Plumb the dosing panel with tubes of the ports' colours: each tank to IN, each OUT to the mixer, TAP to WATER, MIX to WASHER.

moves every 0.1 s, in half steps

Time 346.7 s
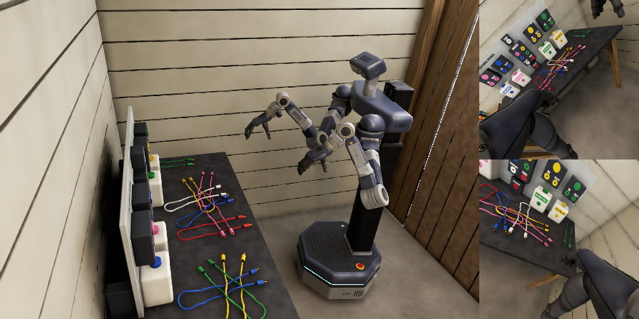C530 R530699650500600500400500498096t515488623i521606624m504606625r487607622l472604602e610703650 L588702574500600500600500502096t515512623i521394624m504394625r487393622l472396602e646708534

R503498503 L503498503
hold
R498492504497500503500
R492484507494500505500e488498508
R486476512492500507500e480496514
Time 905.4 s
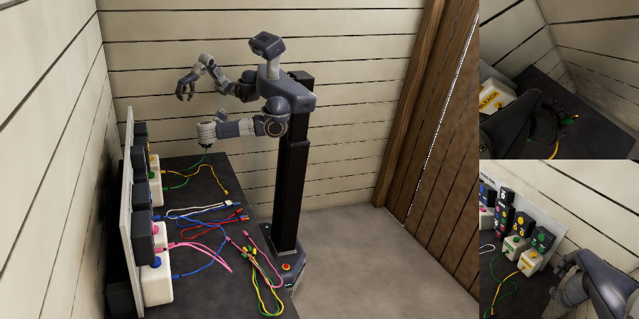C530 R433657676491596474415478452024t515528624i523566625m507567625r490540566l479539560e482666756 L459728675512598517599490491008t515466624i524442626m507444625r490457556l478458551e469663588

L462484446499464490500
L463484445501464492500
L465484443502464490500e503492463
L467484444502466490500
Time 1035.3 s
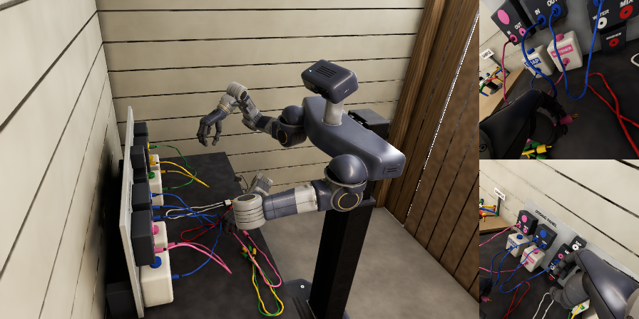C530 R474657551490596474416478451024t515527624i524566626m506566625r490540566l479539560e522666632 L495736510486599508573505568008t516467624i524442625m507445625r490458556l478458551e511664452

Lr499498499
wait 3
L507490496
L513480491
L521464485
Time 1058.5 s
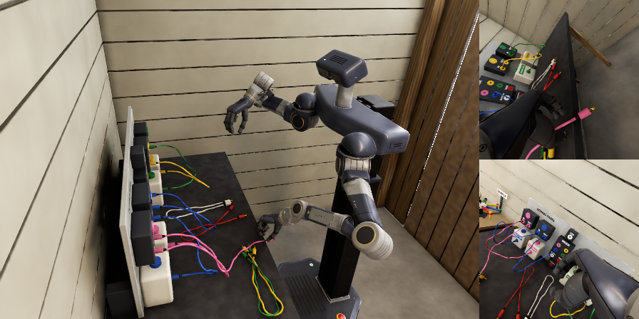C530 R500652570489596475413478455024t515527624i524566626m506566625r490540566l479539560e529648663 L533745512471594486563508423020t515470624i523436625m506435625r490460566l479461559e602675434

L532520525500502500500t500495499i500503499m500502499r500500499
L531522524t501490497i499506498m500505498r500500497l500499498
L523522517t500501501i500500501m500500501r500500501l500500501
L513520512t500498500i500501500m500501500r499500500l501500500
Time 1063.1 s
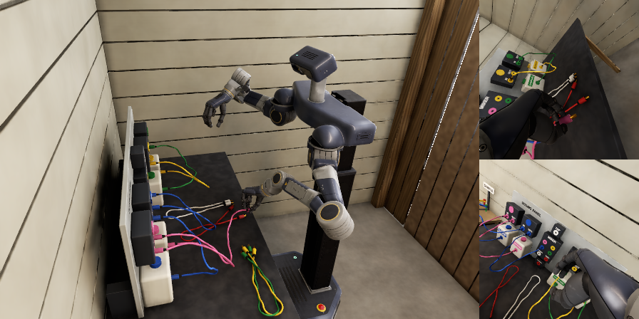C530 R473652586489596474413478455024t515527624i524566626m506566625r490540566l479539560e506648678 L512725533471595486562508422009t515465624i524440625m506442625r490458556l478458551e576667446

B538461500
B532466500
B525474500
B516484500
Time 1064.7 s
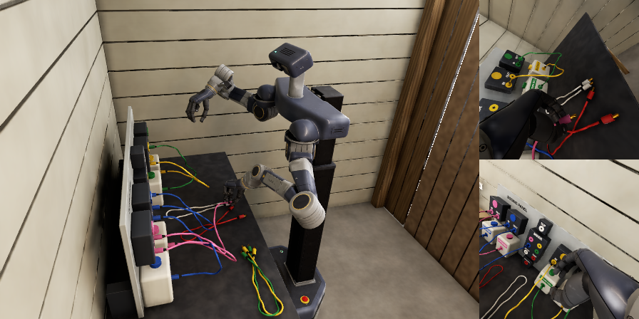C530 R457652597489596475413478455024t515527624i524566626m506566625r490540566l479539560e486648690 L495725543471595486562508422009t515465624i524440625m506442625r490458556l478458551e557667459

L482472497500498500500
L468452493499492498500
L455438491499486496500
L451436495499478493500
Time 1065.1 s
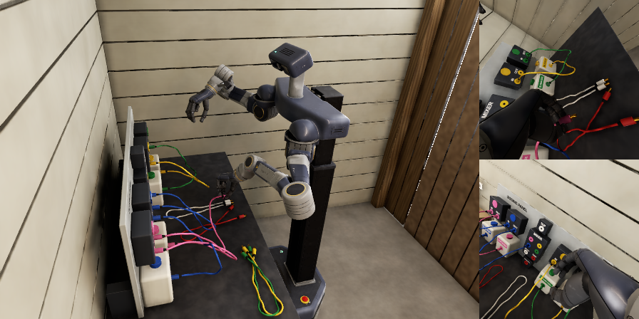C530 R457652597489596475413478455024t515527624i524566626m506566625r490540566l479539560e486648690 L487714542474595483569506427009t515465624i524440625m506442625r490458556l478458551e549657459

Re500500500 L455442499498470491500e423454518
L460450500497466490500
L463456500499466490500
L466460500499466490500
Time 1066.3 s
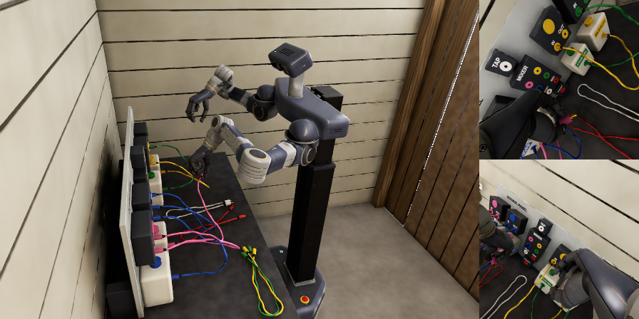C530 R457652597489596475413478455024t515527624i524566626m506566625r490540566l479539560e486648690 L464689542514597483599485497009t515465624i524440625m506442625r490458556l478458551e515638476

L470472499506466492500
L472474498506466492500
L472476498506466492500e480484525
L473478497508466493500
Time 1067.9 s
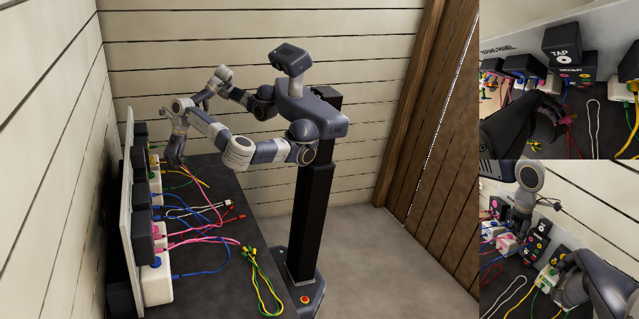C530 R457652597489596475413478455024t515527624i524566626m506566625r490540566l479539560e486648690 L443674540521592534554460574009t515465624i524440625m506442625r490458556l478458551e503634490

L487494490511466501500e500500500
L488496489510466502500e500502500
L490498488510466502500e500506497
L491498489511466504500e502504496
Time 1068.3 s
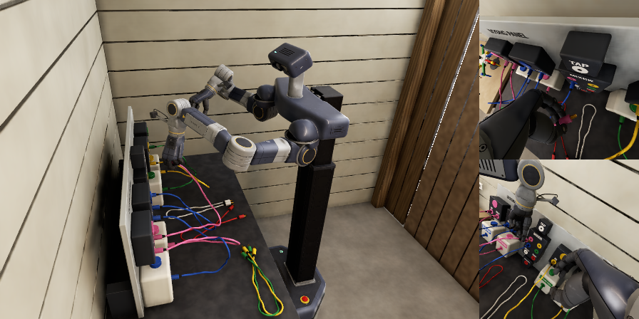C530 R457652597489596475413478455024t515527624i524566626m506566625r490540566l479539560e486648690 L439674538508588547531453583009t515465624i524440625m506442625r490458556l478458551e503634490

L491498489510464505500
L492500488510464505500
L492502488511466507500
L494504490511466507500
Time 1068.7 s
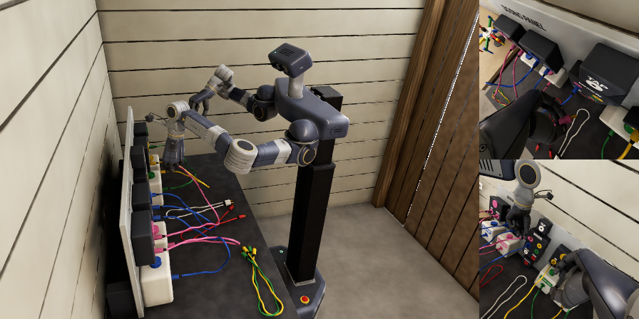C530 R457652597489596475413478455024t515527624i524566626m506566625r490540566l479539560e486648690 L436674536490584553510447584009t515465624i524440625m506442625r490458556l478458551e504636487

L494506490508466506500
L495508488508466506500
L495510488509466508500e508504488
L497512490508466509500e508506488
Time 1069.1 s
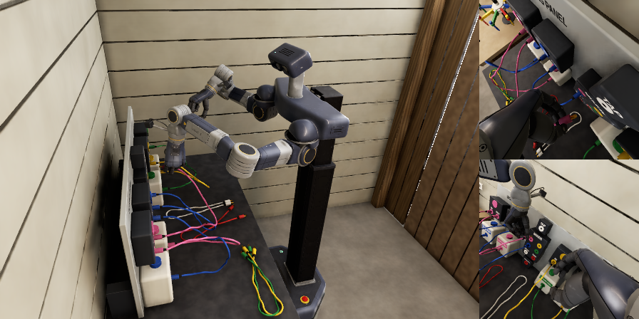C530 R457652597489596475413478455024t515527624i524566626m506566625r490540566l479539560e486648690 L433676534472579554491442581009t515465624i524440625m506442625r490458556l478458551e506638485

L498516489507466508500
L494524487505472506500
L491532484502478506500
L491540484501488504500
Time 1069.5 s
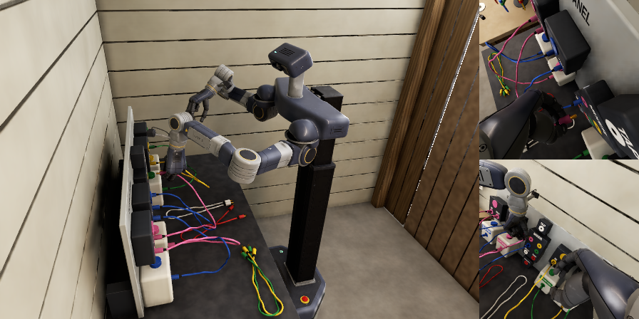C530 R457652597489596475413478455024t515527624i524566626m506566625r490540566l479539560e486648690 L431682531458576549479439576009t515465624i524440625m506442625r490458556l478458551e507641482

L491542484501496502500
L494540487
L496532493e499514498
L499522496e500504500
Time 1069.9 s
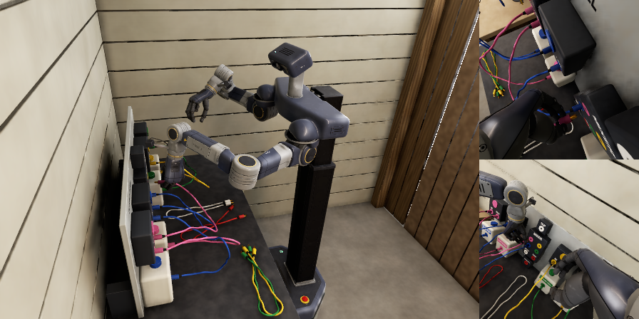C530 R457652597489596475413478455024t515527624i524566626m506566625r490540566l479539560e486648690 L429690528457576549478438576009t515465624i524440625m506442625r490458556l478458551e508646481

L500512497
L502504499
hold
hold
L496500498
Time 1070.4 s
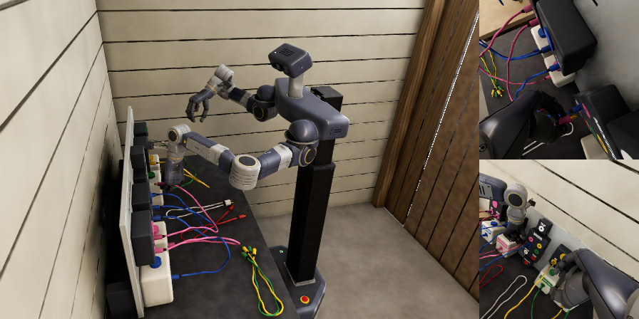C530 R457652597489596475413478455024t515527624i524566626m506566625r490540566l479539560e486648690 L429692528457576549478439576009t515465624i524440625m506442625r490458556l478458551e508646481

L489500496
L482500494
L481500493502498499500
L484500493
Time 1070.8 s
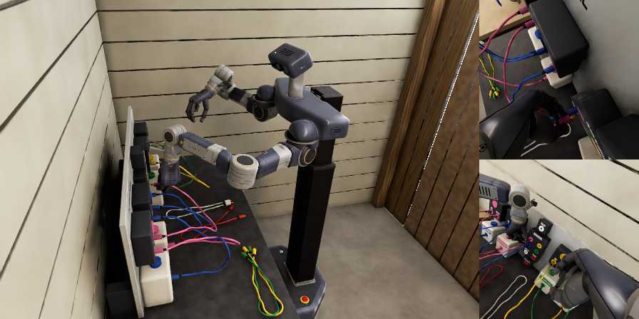C530 R457652597489596475413478455024t515527624i524566626m506566625r490540566l479539560e486648690 L425692527458576549478438576009t515465624i524440625m506442625r490458556l478458551e506647483

L488498495
L489494496500502494500
L492490497502502490500
L493490498502500490500
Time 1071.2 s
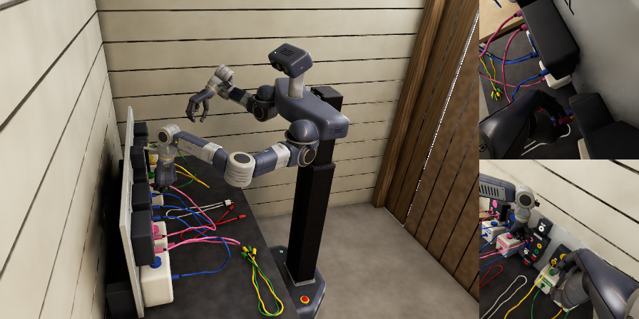C530 R457652597489596475413478455024t515527624i524566626m506566625r490540566l479539560e486648690 L422691526461577550476439575009t515465624i524440625m506442625r490458556l478458551e503647486

L493492498501500492500t502482494i499509497m500509496r500499500
L493494498t503480493i498510497m500510496
L496496498500500500500t503478491i498511496m500511495
hold
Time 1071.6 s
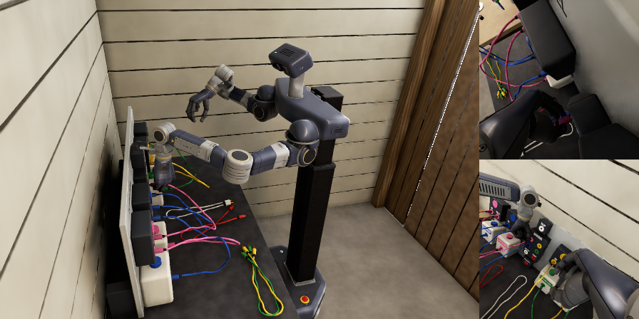C530 R457652597489596475413478455024t515527624i524566626m506566625r490540566l479539560e486648690 L422691526465579551473440575008t514464624i523440626m506442626r490457556l478458551e502646488

Lm499512495
L496496498t503476490i498513495m499513494
L493496498t504474489i498514495m499514493
L487496498
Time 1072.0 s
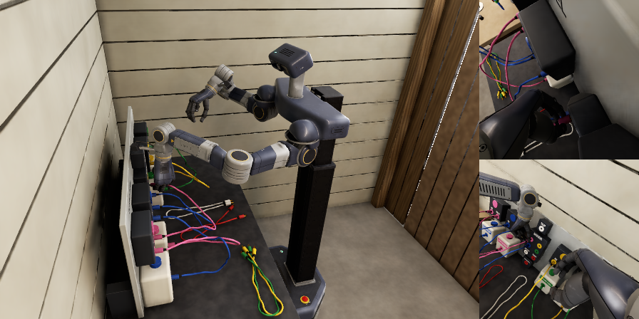C530 R457652597489596475413478455024t515527624i524566626m506566625r490540566l479539560e486648690 L422691526466579551473440575008t514464624i523440625m506441626r490457556l478458551e501646488

L483496496
L486498496
L487496498t504474489
L487496498
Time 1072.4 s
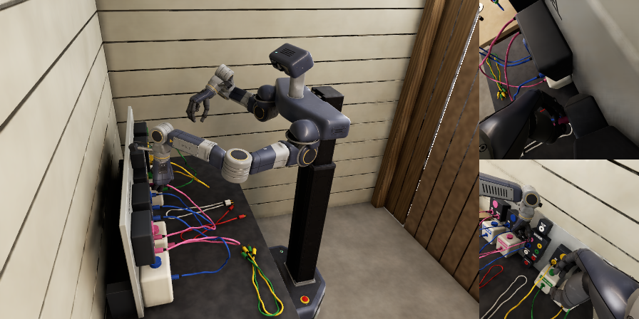C530 R458652597489596475413478455024t515527624i524566626m506566625r490540566l479539560e486648690 L421691525466579551473440575008t513464624i524440626m506441626r490457556l478458551e500646490

hold
hold
L497498500500498503500t505472487i497515494m500516492
L506498500500500500500t505471487
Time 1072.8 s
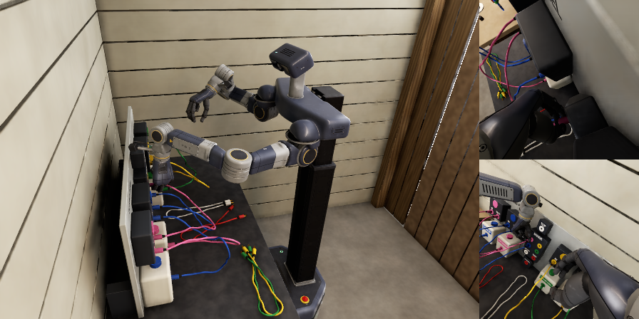C530 R457652597489596475413478455024t515527624i524566626m506566625r490540566l479539560e486648690 L421691525466579551472440575008t513464624i524441626m506441626r490457556l478458551e501646490

L506498500500500500500t504479492i498511496m499511495r500501502l500500501
Lt501494498i500502499m498502498r500504504l501503503
Lt500505500i500496500m498495500r500502508l501502507
Lt501506500i500495500m500494500r500501507
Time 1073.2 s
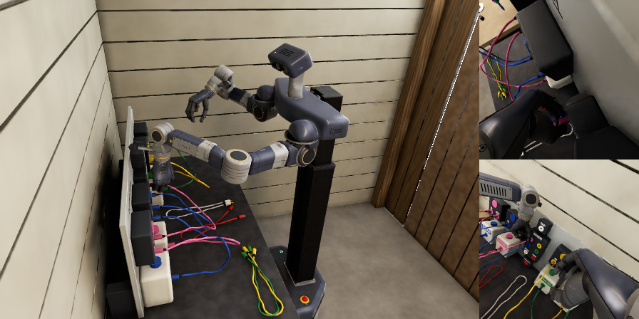C530 R457652597489596475413478455024t515527624i524566626m506566625r490540566l479539560e486648690 L421691526466579551472440575011t514465624i524439625m506440625r490460560l479461554e501646489

Lt501507500m500495500r500500505l500500504
Lt500504500r500500502l500500502
Lt500501500m499500500r500500501
Lm500501500r500500501
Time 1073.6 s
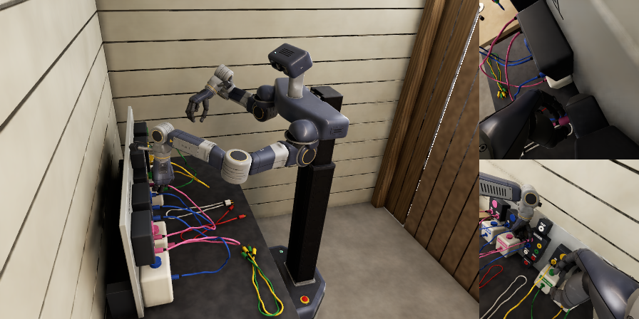C530 R457652597489596475413478455024t515527624i524566626m506566625r490540566l479539560e486648690 L421691525466579551472440575021t515471624i524435626m506435625r490460565l478461559e501646489

L510500502500498503500i500501500
L518500506497494505500e507496489
L526500509495490507500t500493499i500504499m500503499r500500499e511492485
L528500511495490507500t500498500i500502500m500501500r500500501
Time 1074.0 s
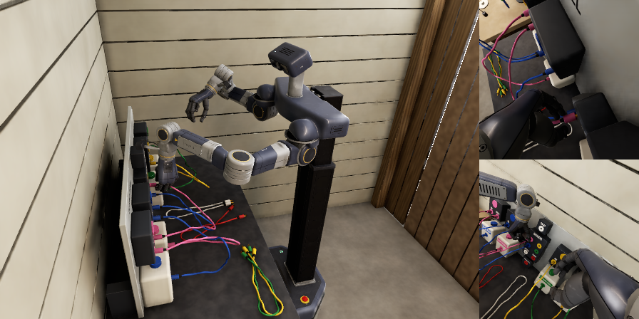C530 R457652597489596475413478455024t515527624i524566626m506566625r490540566l479539560e487648690 L425691527460579547471441575015t515468624i524438625m506437625r490460566l478461559e503645486

L518502508495492504500t501492498i499505499m500504499r500500499
L505502503498496501500t500502500i500499500m500500501r500500501
Lt500502501
hold
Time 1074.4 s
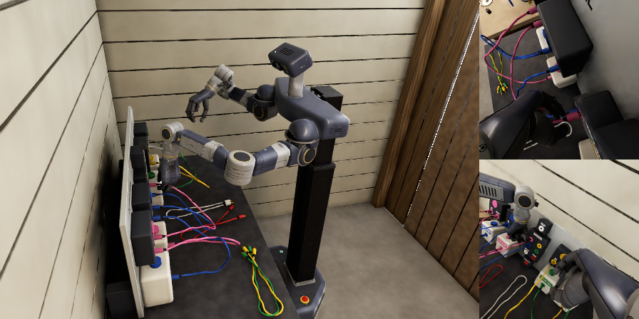C530 R457652597489596475413478455024t515527624i524566626m506566625r490540566l479539560e486648690 L425691528458579545469441575014t515467624i523438625m506438626r490460566l478461559e504645485

Lm500499500
Lt500495500i500504500m500506499
Lt500494500
Li500504500
Lt500495500i500504500m500505500
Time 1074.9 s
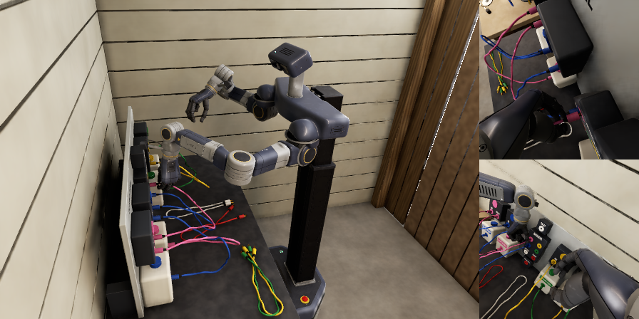C530 R457652597489596475413478455024t515527624i524566626m506566625r490540566l479539560e486648690 L426691528458579545469441575007t515464625i524441625m506442625r490460566l478461559e504645485

Lt500495500i500504500m500505500
Lt500495500i500504500m500505500
Lt500499499m500507499
Lt500492498m499505498r500500499
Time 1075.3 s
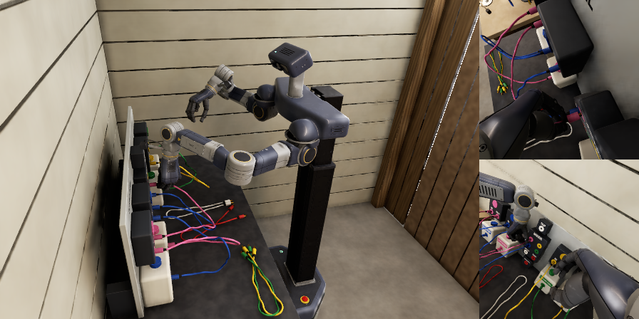C530 R457652597489596475413478455024t515527624i524566626m506566625r490540566l479539560e486648690 L426691528458579545469441575004t515463626i524444626m507444627r490460566l478461559e504645485

Lt501480493i498508497m499510495r500500497l500500499
Lt503469487i497513495m498513492l501500497
Lt503468486i497514494m499515492r500500497
Lt504468485r500500497
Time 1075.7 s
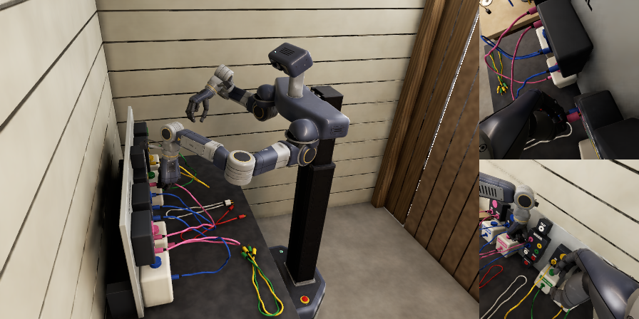C530 R457652597489596475413478455024t515527624i524566626m506566625r490540566l479539560e486648690 L425691528458579545470441575001t515461625i524444626m505446626r490460563l479461557e504645485

Lt504467484i497515493m500515491r500500497l501499498
Lt504466484i496516493r500500497l501499498
Lm498515492r500500497l500500498
Ll500500498
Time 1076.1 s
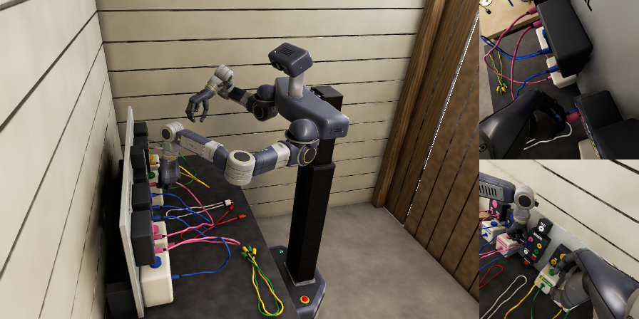C530 R457652597489596475413478455024t515527624i524566626m506566625r490540566l479539560e486648690 L425691528458579545470441575000t513460625i524445625m502447625r490460560l479460554e504645485

Lt506467484r500499497l500500498
Ll500499498
hold
Lt506463480i495518492m501517490r500499499l500499499
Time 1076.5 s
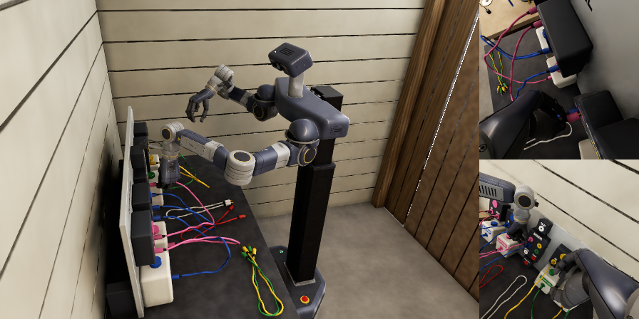C530 R457652597489596475413478455024t515527624i524566626m506566625r490540566l479539560e486648690 L425691528458579545470441575000t514460625i524445625m504447625r490459557l479459552e504645485

L495498497t508457475i495521490m501520488l500499499
L489500493t508457474i496523489r500499499
L481500490i499524488r499499499
L470500486
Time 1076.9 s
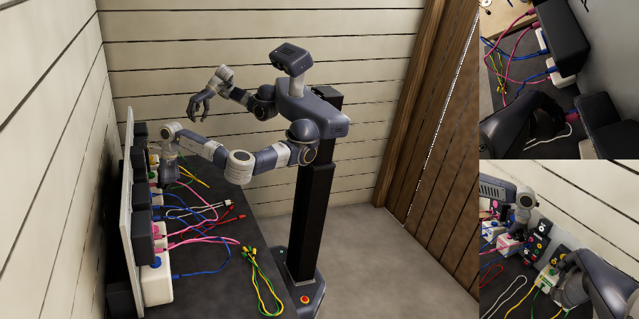C530 R458651597489596474413478455024t515527624i524566626m506566625r490540566l479539560e486648690 L425691527459579545470441575000t512459625i523444626m505448625r490458556l478458551e503645487

L463500484m499520488r499499499
L461502486i496523489
L467502486t509457473
L467502486r500499500
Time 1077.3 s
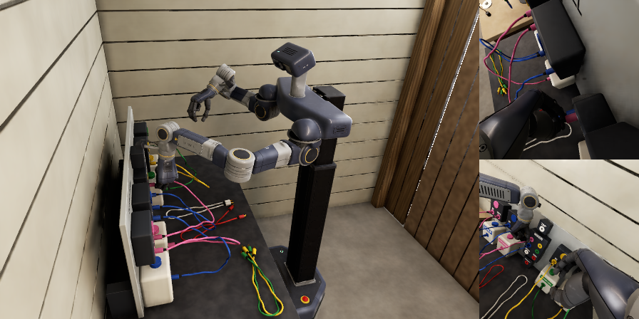C530 R459651597488596474413478455024t515527624i524566626m506566625r490540566l479539560e486648690 L423691527460580546469441575000t512459624i523444626m505448625r489457556l478458551e501646489

hold
hold
L475502490
L484502493500498503500
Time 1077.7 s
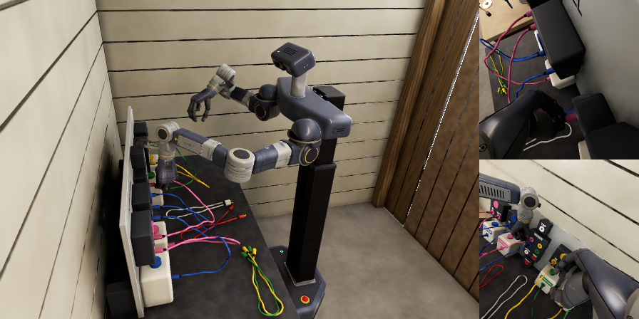C530 R459651597488596474413478455024t515527624i524566626m506566625r490540566l479539560e486648690 L423691527460579546469441575000t512459624i523444626m506448625r490457556l478458551e501646488

L495500497
L504498499500500500500t509457474i496522489
L506498500t507468483i497516493m499513492r500501502l500501501e505492496
L504498502t504487494i499507497m500504497r500501503l500501503
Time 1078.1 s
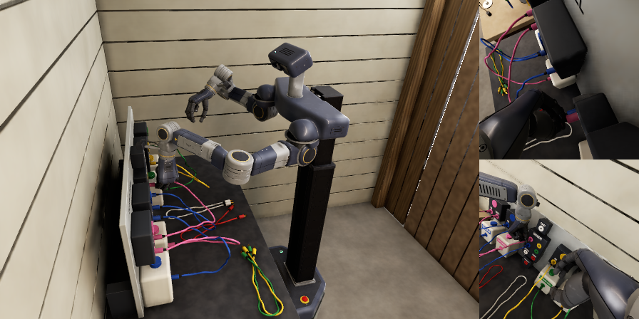C530 R456652597489596475413478455024t515527624i524566626m506566625r490540566l479539560e486648690 L424691527460580546469442575000t513459624i523445626m507448625r490457556l478459551e502645487

Lt502509500i500492500m500489501r500502508l501503506
Lt502512500i500490500m498487501r500502507l501502507
L503498500t502513500i500490500m499488500
Lt501507500i500495500m499494500r500501503
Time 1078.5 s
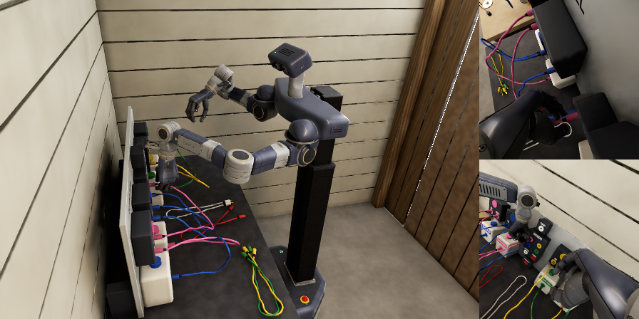C530 R457652597489596475413478455024t515527624i524566626m506566625r490540566l479539560e486648690 L424691527460580545469442575015t515467624i524438625m506437625r490459564l479461558e503645487

Lt500502500i500499500m500499500r500500502
L506498500t500499500i500501500m500502500
L510496499
L514492498
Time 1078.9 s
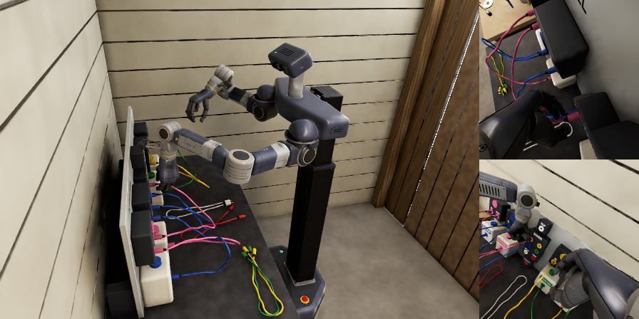C530 R457652597489596475413478455024t515527624i524566626m506566625r490540566l479539560e486648690 L425691527460580546469442575021t515471624i524436625m506435625r490460566l479461559e503645486

L526486496
L536482496500500503500
L534482494
L527486495498500501500
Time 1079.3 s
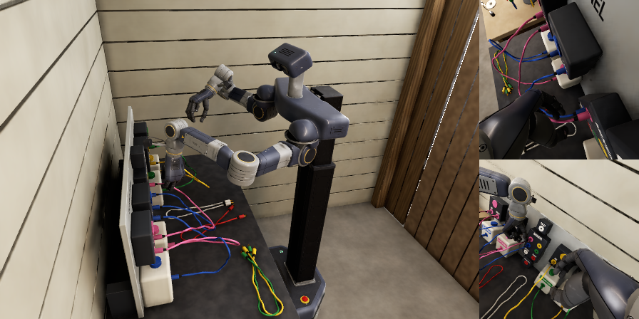C530 R457652597489596475413478455024t515527624i524566626m506566625r490540566l479539560e486648690 L431687526459579545470441575020t515471624i524436625m506436625r490460566l479461559e507644482

L514492498
L506496500
hold
hold
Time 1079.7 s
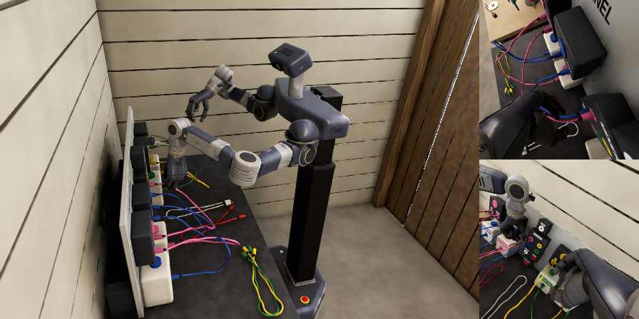C530 R457652597489596475413478455024t515527624i524566626m506566625r490540566l479539560e486648690 L432686526459579545470442575020t515471624i524436625m506436625r490460566l479461559e508643481

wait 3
L502498499
hold
hold
L503498500
hold
L506496500
L514494501500502500500
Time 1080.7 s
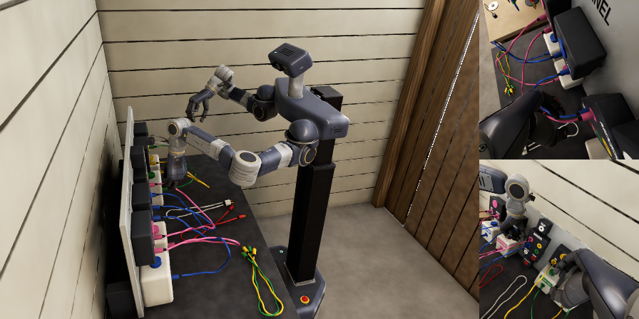C530 R457652597489596475413478455024t515527624i524566626m506566625r490540566l479539560e486648690 L433686526459579545470442575020t515471624i524436625m506436625r490460566l479461559e508643481

L524490500497508500500
L535484501493516498500e514486488
L543480498490524498500e518478487
L543480495489530496500
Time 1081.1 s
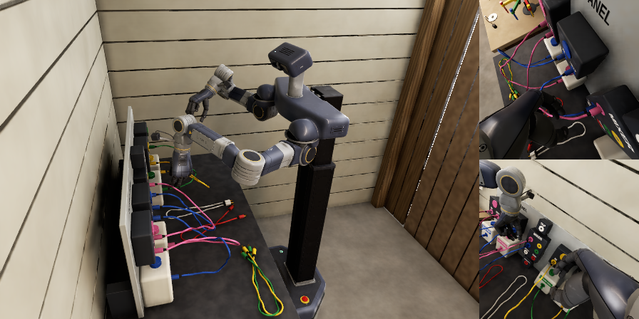C530 R457652597489596475413478455024t515527624i524566626m506566625r490540566l479539560e486648690 L439683526465582545478446581020t515471624i524436625m506436625r490460566l479461559e511640478

L543482489487534498500m500499500
L541482486487534498500
L541484481487534498500
L541484478486534499500
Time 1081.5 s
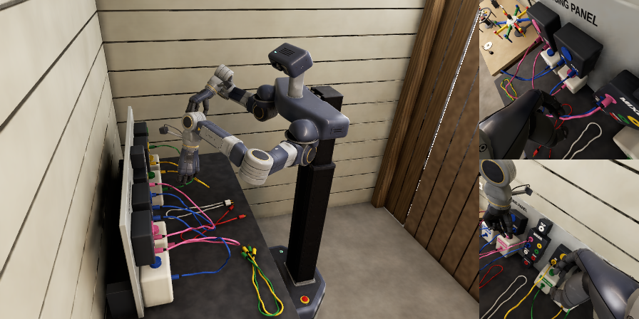C530 R457652597489596475413478455024t515527624i524566626m506566625r490540566l479539560e486648690 L447680524477586545496453588020t515471624i524436625m506435625r490460566l479461559e517637474

L540486473487534500500i500499500
L539486472486534502500e533510474
L538486467486534502500e533518474
L538488465487534503500e538524473
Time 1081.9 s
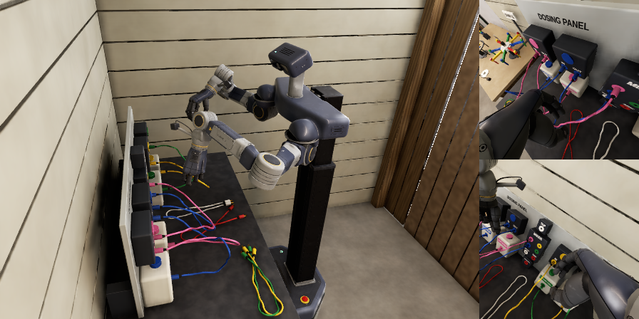C530 R457652597489596475413478455024t515527624i524566626m506566625r490540566l479539560e486648690 L456677517487591540520463591021t515471624i524435625m506435625r490460566l479461559e525639469

L540490463487534503500t500501500
L538490462487534503500e548524472
L539490459488534505500e557514475
L537490458488534508500e569506476
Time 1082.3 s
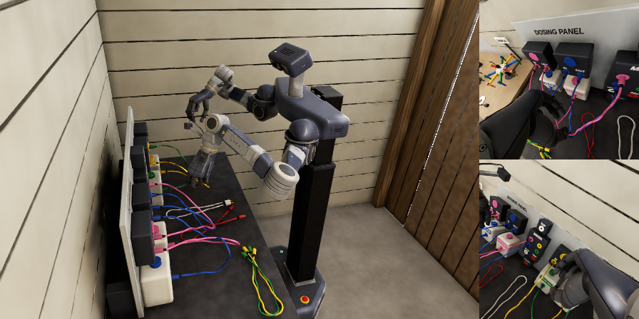C530 R457652597489596475413478455024t515527624i524566626m506566625r490540566l479539560e486648690 L465675509494594534544472585022t515472624i524435625m506435625r490460566l479461559e536643463

L536490456488534508500m500499500e573508477
L536492456488534508500e571518481
L535492454489536509500e574530484
L536492453489536509500e573532490
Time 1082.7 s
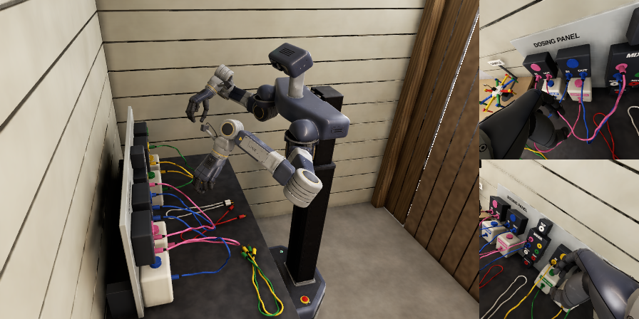C530 R457652597489596475413478455024t515527624i524566626m506566625r490540566l479539560e486648690 L473673497496597525569484570022t515472624i524435625m506434625r490460566l479461559e553647458

L536492453491534511500i500499500
L535494454491534511500
L532494454492534509500
L530494456493534511500
